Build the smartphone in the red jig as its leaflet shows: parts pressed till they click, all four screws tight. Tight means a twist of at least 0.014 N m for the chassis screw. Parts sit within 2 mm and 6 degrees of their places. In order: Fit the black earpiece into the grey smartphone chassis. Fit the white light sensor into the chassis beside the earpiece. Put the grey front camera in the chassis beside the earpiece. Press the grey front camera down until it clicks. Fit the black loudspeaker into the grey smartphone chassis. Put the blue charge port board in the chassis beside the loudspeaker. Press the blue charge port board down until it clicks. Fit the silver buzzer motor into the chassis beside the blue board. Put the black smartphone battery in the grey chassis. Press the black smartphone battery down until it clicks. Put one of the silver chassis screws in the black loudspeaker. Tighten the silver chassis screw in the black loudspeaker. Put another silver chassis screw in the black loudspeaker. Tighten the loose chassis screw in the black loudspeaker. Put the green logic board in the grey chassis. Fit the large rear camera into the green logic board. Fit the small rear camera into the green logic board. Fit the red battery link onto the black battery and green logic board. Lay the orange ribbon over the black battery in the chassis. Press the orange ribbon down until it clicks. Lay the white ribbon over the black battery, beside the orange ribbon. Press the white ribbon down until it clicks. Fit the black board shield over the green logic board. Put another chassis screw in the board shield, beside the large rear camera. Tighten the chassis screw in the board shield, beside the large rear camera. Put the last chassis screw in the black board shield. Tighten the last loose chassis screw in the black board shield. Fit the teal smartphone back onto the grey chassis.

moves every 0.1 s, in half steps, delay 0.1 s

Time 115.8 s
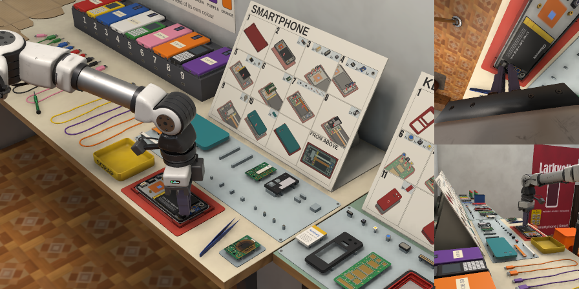C534 R471734538501600501501499600008e387657566

R499500501499374499500
R499500501499374499500
R500500500499374499500
R500500500499374501500
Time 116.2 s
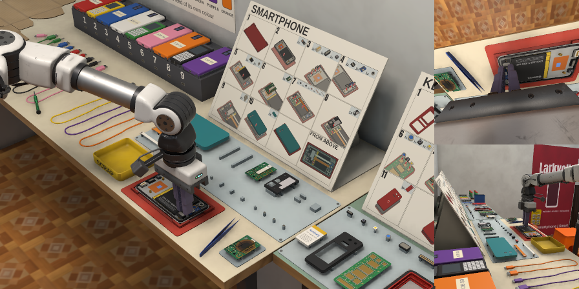C534 R471734538501600502424500565008e387657566

R500500500499374501500
R499500499499374499500
R499500499499374499500
R499500499499374499500e500510500
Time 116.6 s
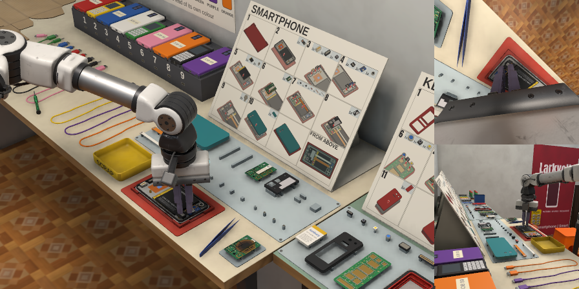C534 R471734538500600501401501484008e387657566

R500500500500382500500
R500500500500422500500
R500500500
R500506500
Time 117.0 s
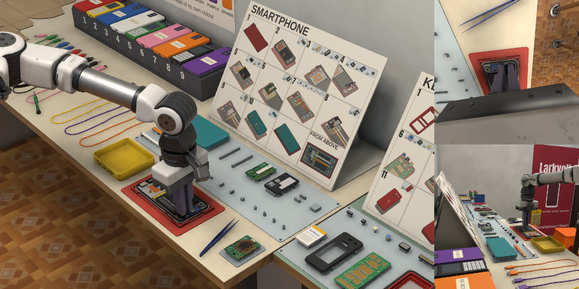C534 R471734538500600501432501426008e387658566

R500510500500500500500
R500510500
hold
hold
R500504500500500500497
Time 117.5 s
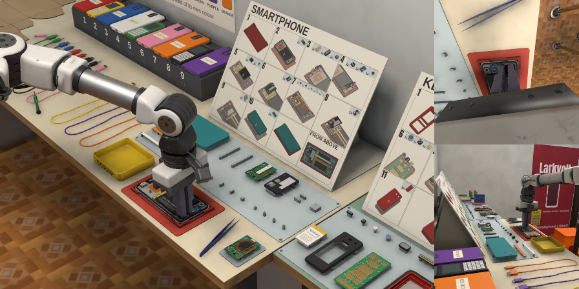C534 R471735538500600501433501426008e387659566

hold
hold
hold
hold
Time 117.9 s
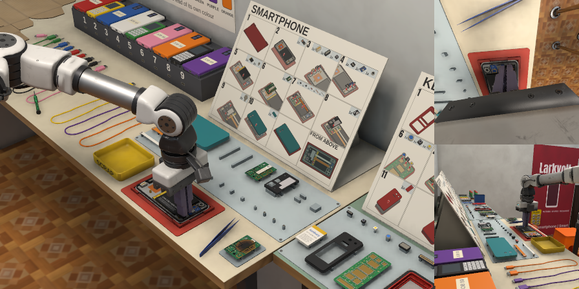C534 R471735538500600501433501426003e387659566

hold
R500504500500528500500
R500504500500574500500
R499504501501610501500
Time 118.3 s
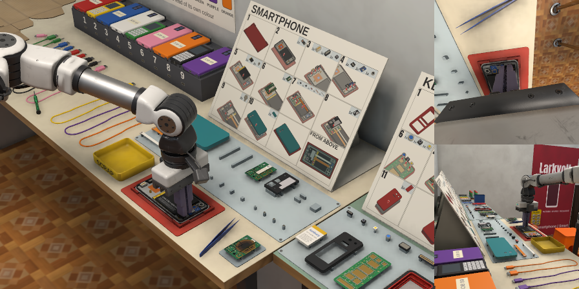C534 R471735538500600501425501434003e387659566

R499504501501624501500
R500504503501628501500
R501504501501628501500
R503504503503628500500
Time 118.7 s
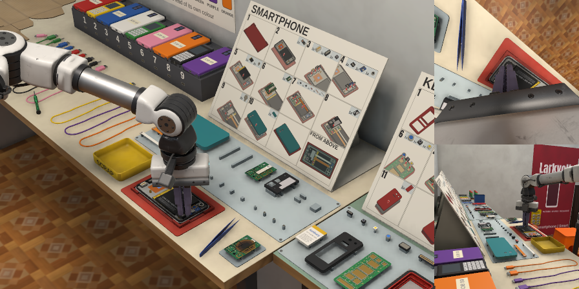C534 R471735538500600501402500522003e387657566

R503504503503628500500e500502500
R503504503501628499500
R504504501501628499500
R504504501501628499500
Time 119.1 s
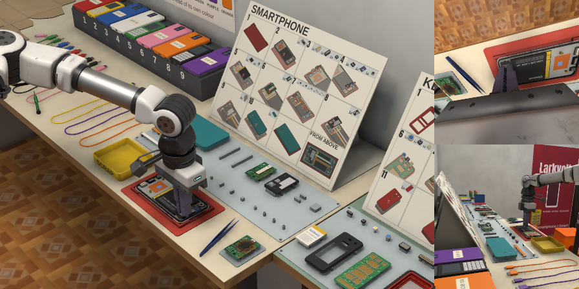C534 R471735538501600501445500583003e387657566

R504504501503628500500
R503504500503628500500
R503504500501628499500
R503504500500628500500e500506500
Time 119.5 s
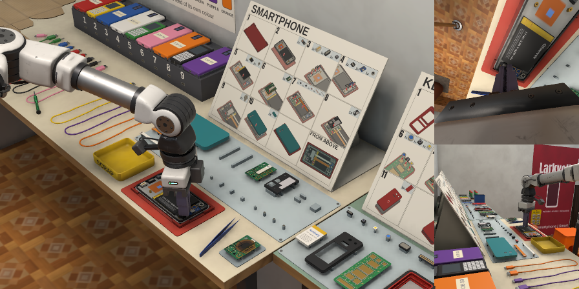C534 R471735538501600501538499592003e387656566

R503504500500628500500
R501504499501628499500
R501504499501628499500
R501504499503628500500
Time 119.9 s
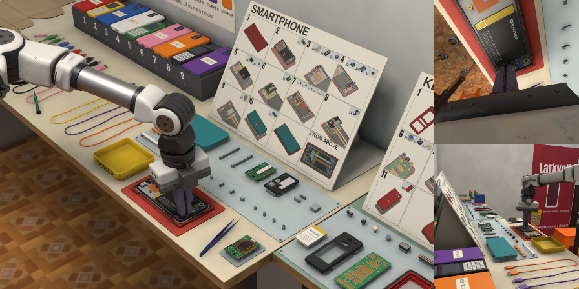C534 R471735538502600500591499541003e387657566

R501504499501628501500
R501504499500630500500
R501504499500630500500
R501504499500628500500
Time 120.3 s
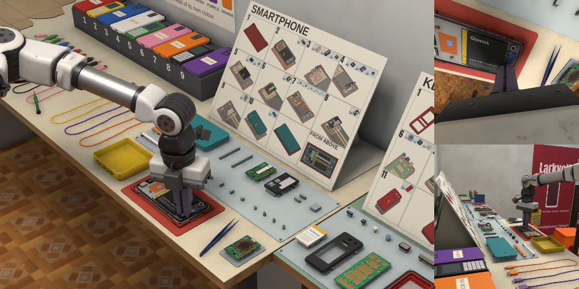C534 R471735538501600499590499456003e387656566

R501504499501628499500
R501504499501628499500e503510500
R501502499500628500500
R501502499500602500500
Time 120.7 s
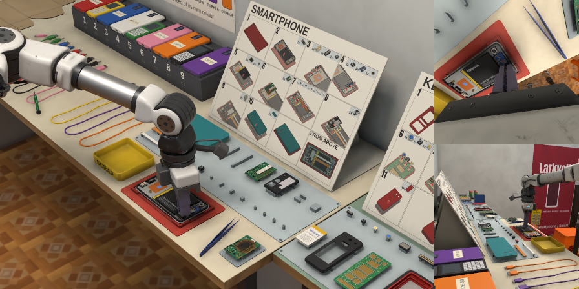C534 R470735538500600500524500403003e387656566

R501502499500556500500
hold
hold
hold
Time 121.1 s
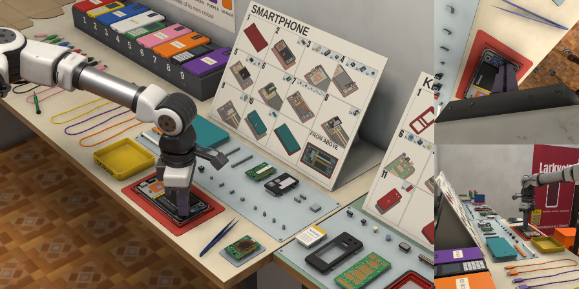C534 R470735538500600500490500401003e387656566

R501502499500500500505
hold
hold
R501502499
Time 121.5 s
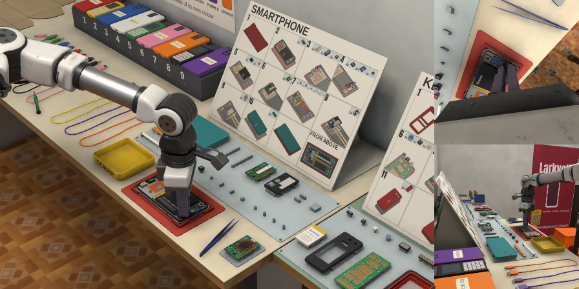C534 R471735538499600500490500401007e388656566

R501502499499476499500
R501500499499430499500
R501500499499392499500
R501498499499376499500
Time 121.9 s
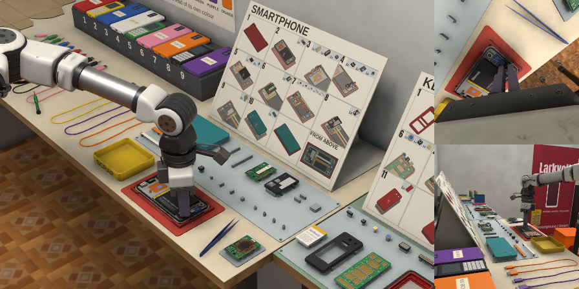C534 R471735537500600500520500402007e387656566

R500498500499374499500
R501498499499374499500
R501498499497374500500
R501500499497374500500e500504500
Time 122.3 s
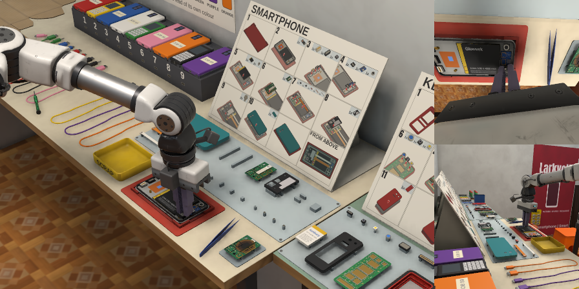C534 R471734537501600500587499452007e387656566

R501500501499374499500
R501500501500374500500
R501500501500374500500
R501500501499374499500
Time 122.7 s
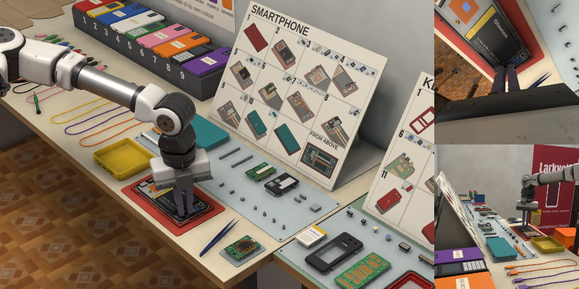C534 R471734537501600500593499536007e387656566

R500500500499374499500
R499500501499374499500e500506500
R499500501499374499500
R500500503499374499500
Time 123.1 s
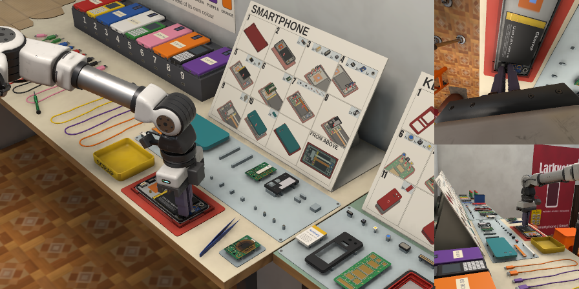C534 R471734538502600501533498594007e387656566

R500500500499374499500
R500500500499374499500
R499502499499374499500
R499500501497374500500
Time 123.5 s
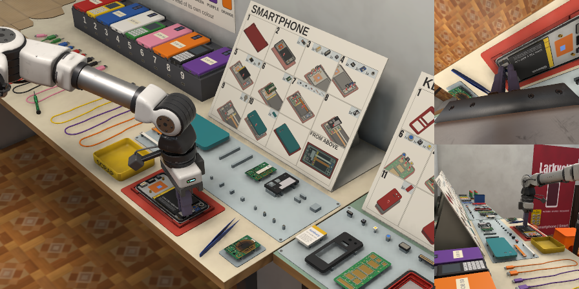C534 R471734538502600502449499586007e387656566

R499500501497374500500
R500500500500374500500
R499500499500374500500e503504500
R499500499499374499500
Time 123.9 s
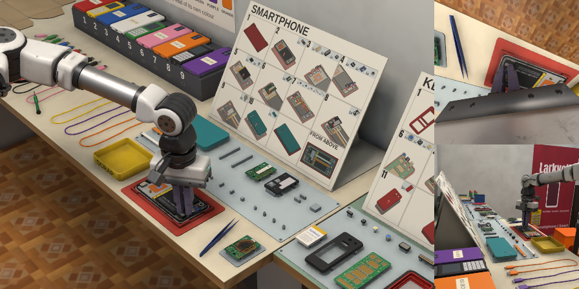C534 R471734538500600502400500505007e388656566

R497502500499374499500
R499504499497374500500
R500506500499400501500
R500504500500446500500
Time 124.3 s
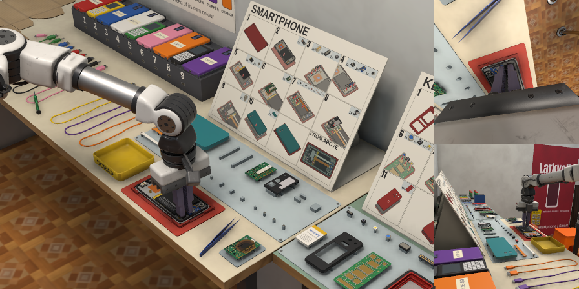C534 R471735538500600500424500436007e387657566

hold
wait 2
R503502500500502500497
hold
hold
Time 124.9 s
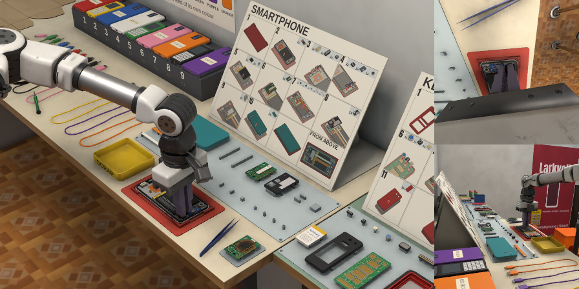C534 R471735538500600501433500426007e388657566

hold
hold
hold
hold
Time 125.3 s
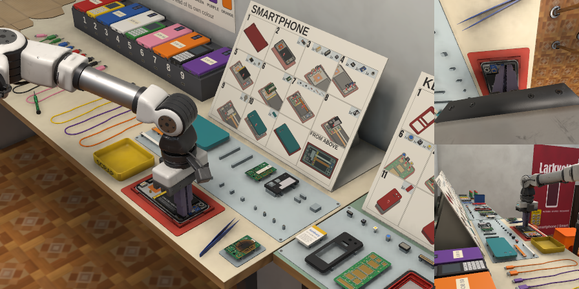C534 R471735538500600501433500426003e388657566

hold
R500504500500526500507
R501504499500572500500
R503504500500610500500
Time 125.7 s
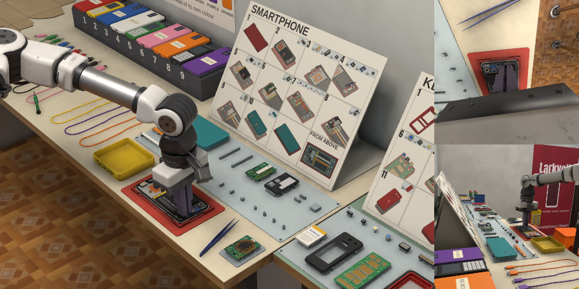C534 R471735538500600501429500429003e388657566

R501502501501626501500
R501502501503630500500
R503504503501630499500e497504500
R504504501501628499500
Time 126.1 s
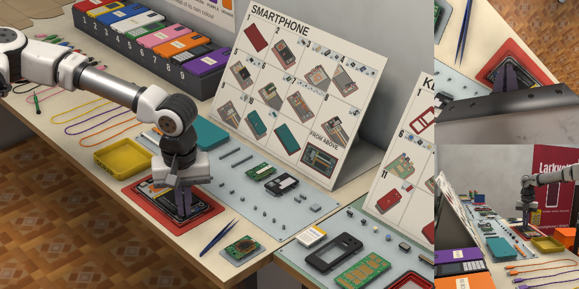C534 R471735538500600501401500512003e388656566

R504504501501628499500
R504504501503628500500
R504504501501628499500
R504504501501628499500
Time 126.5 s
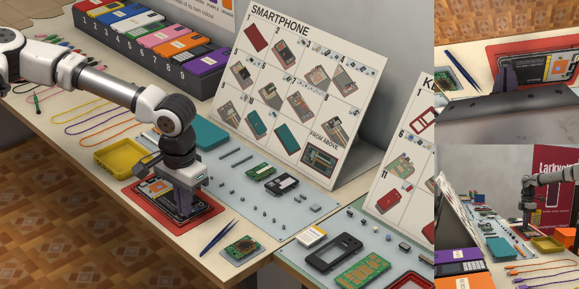C534 R471735538500600502445499583003e388656566

R504504498501628499500
R503504500503628500500
R503504500501628501500e499506501
R501504499501628501500
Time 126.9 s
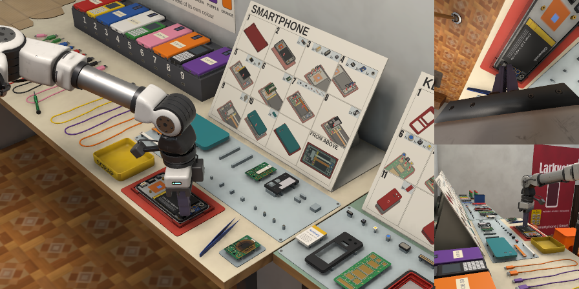C534 R471735538502600501528499596003e387655566

R503504500500628500500
R503504500501628499500
R501504501501628499500
R501504501501628499500
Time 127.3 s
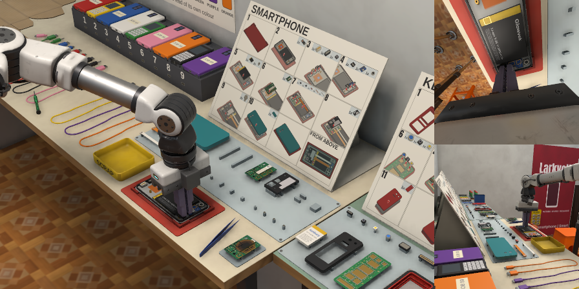C534 R471735537501600500586499550003e387656566

R501504501501628499500
R503504503503628500500
R504504501503628500500
R504504501501628499500e503506500
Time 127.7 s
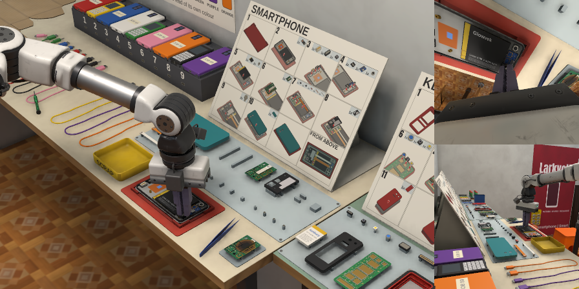C534 R471735537501600499594499467003e387655566

R504502501501628499500
R504502501501628499500
R504502501501630499500
R506502500500604500500
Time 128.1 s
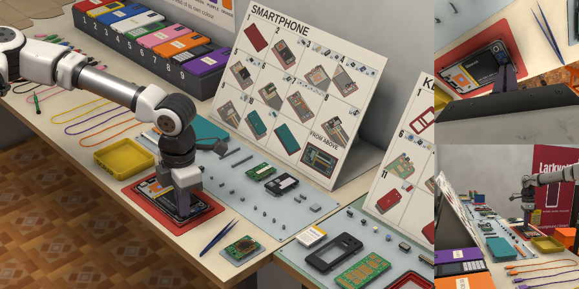C534 R470735538499600500535500406003e388655566

R506502500499556499500
hold
hold
hold
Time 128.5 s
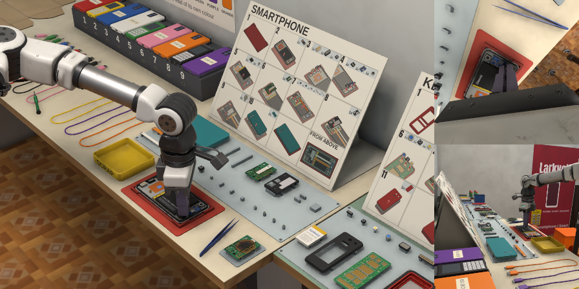C534 R470735538499600500490500401003e388655566

R504502498501502499510
R504502498501502499505
hold
R504502498499500499500
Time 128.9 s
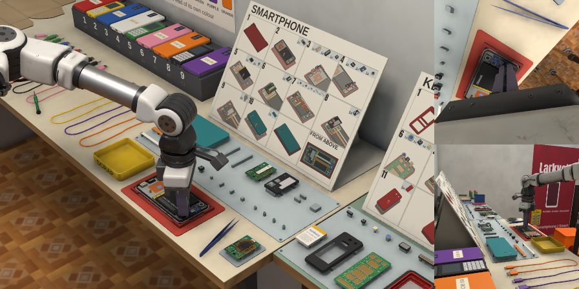C534 R470735538499600501489501401003e388655566

R503502497499474499500
R503500497499428499500
R501500499499390499500e493506502
R501498499499376499500
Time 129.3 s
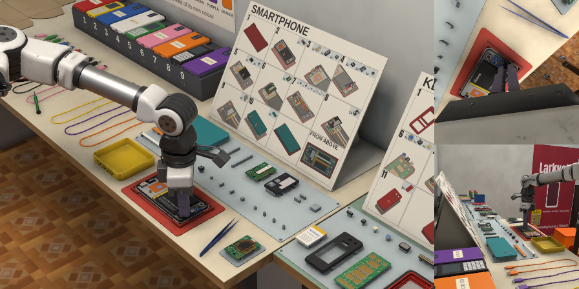C534 R471735537500600500510500400007e388655566

R501498499499374499500
R503498500499374499500
R503498500499374499500
R501500499499374499500
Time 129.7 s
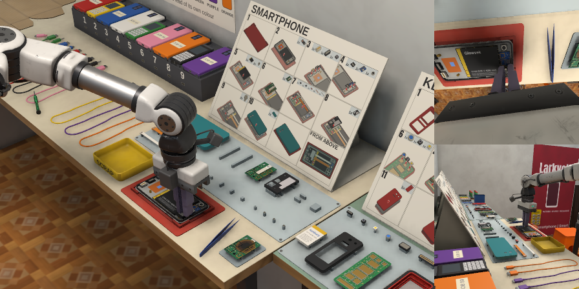C534 R471735538501600500582499443007e387655566

R501500499499374499500
R503500500499374499500
R501500501499374499500e496506502
R501500501499374499500
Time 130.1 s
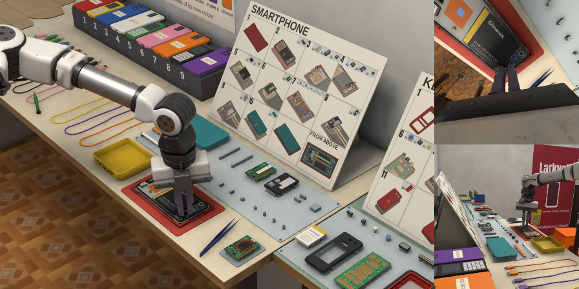C534 R471734537502600500597498526007e387655566

R500500503499374499500
R500500503499376499500
R499500501499374499500
R500500500499374499500
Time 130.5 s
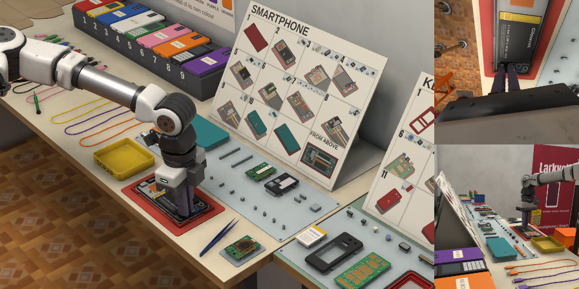C534 R472734538502600501533498594007e387655566

R500500500497374500500
R500500500497374500500
R499500501500374500500
R499500501500374500500
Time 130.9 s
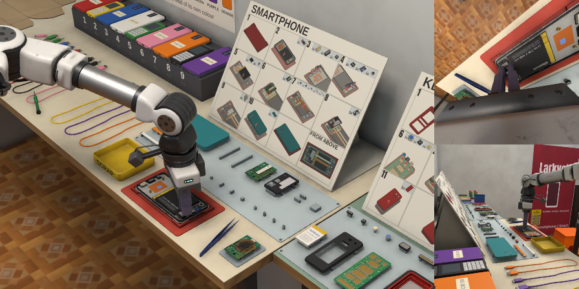C534 R471734538501600501449500586007e388655566

R499500501499374499500
R500500500499374499500
R499500499499374499500
R499500499500374500500e503506500
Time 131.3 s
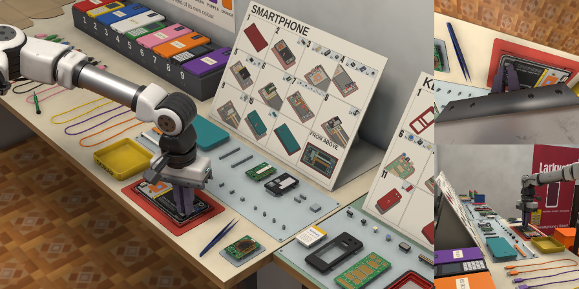C534 R471734538501600501404500527007e388654566

R499502499499374499500
R500506500499376499500
R500506500497400500500
R500504500499446501500
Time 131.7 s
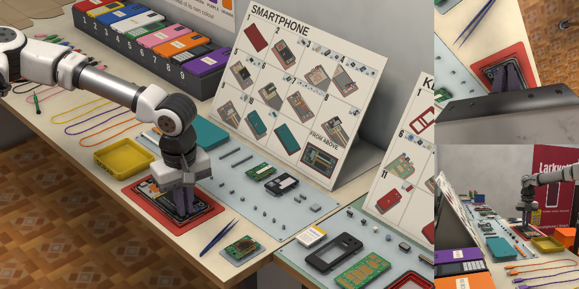C534 R471735538500600501423501436007e388656566

hold
hold
hold
R501502499500500500497
hold
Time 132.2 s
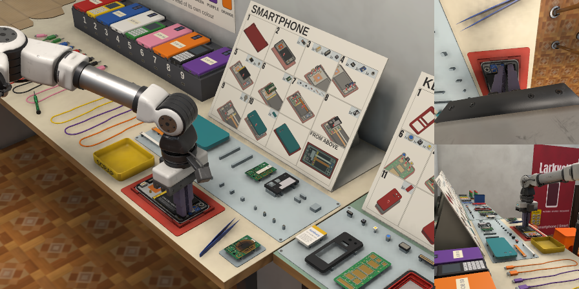C534 R471735538499600501433500426007e388655566

hold
hold
hold
hold
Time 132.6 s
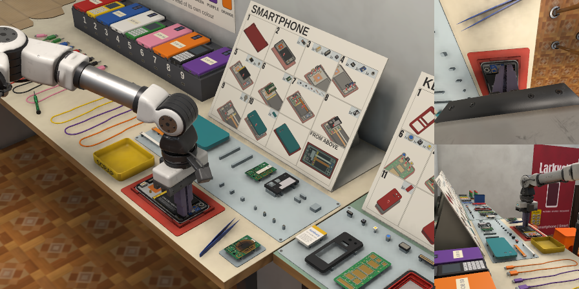C534 R471735538499600501433500425003e388655566

hold
R503502500499502499507
R503502500501528499500
R503502500501574499500
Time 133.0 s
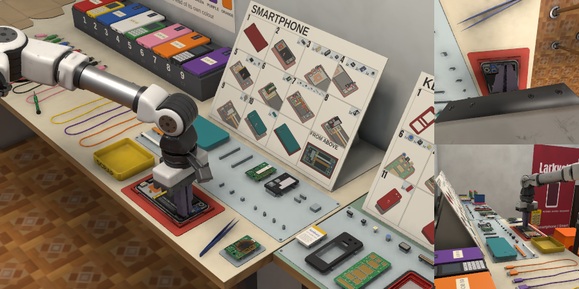C534 R471735538499600500433500426003e388655566

R503502500501610499500
R501504501500626500500
R501504501501628501500
R503504503503628500500
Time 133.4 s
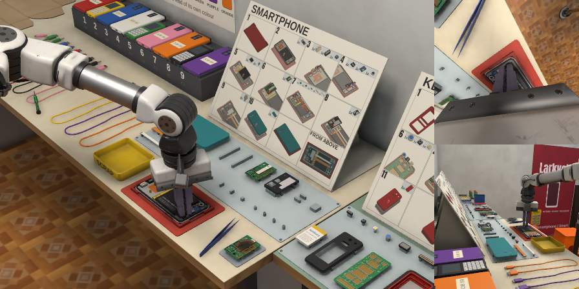C534 R471735538500600501402500479003e388655566

R503502503501628499500
R504502501501628499500
R506504503501630499500
R506504503501630499500
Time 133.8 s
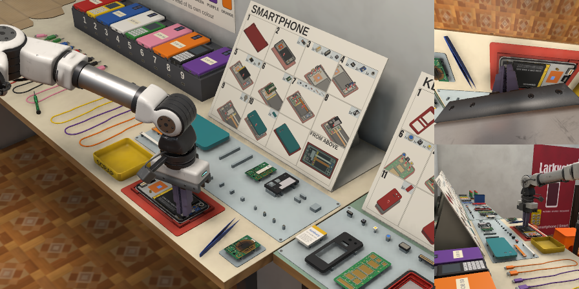C534 R471735538500600501421499561003e388655566

R506504500501628499500
R506504500501628499500
R504504498501628499500e496508502
R501504499501630499500
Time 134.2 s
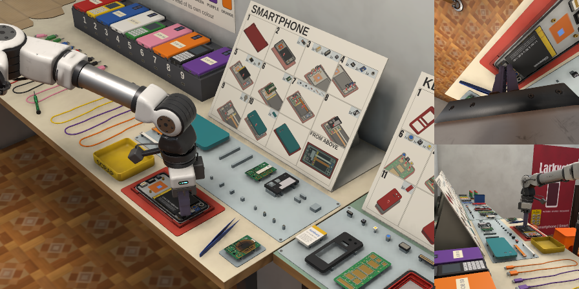C534 R471735538501600501495499600004e388654566

R501504499503630500500
R501504499501628501500
R501504501501628501500
R501504501500628500500
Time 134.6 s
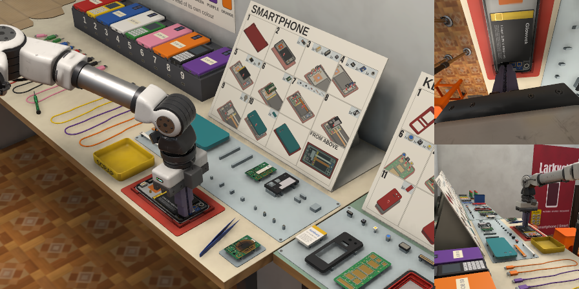C534 R471735537501600501573499568003e388655566

R501504501501628499500
R503504503501628499500
R503504503501630499500
R504504501501630499500e503506500
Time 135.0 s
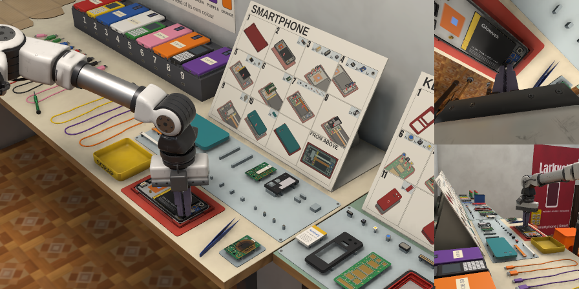C534 R471735537501600499599499488003e387655566

R504504501501628499500
R504502501501628499500
R504502501501628499500
R506502500501630499500
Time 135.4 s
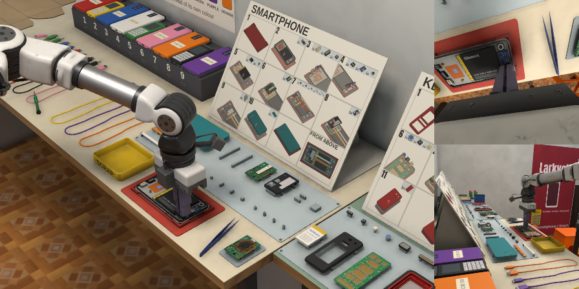C534 R470735538499600499545500411003e388655566

R506502500501604499500
R507502498500558497500
hold
hold
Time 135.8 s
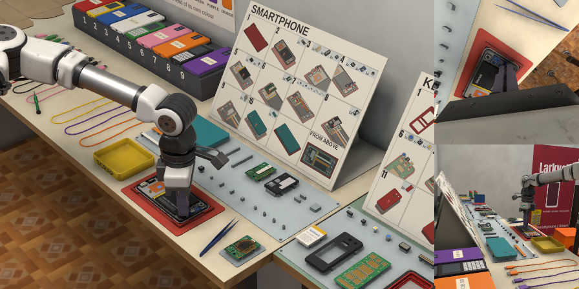C534 R470735538499600500490500401003e388655566

hold
R506502497499500499510
R506502497499500499507
hold
hold
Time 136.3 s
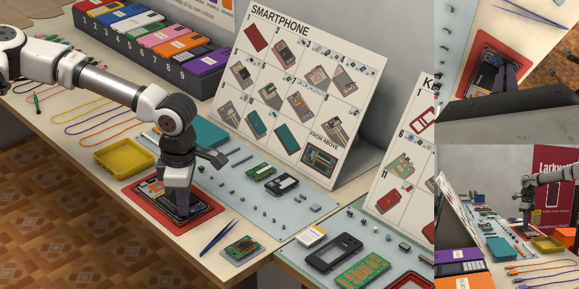C534 R471735538499600500490500401012e388655566

hold
R500502500
R500502500500502500500
hold
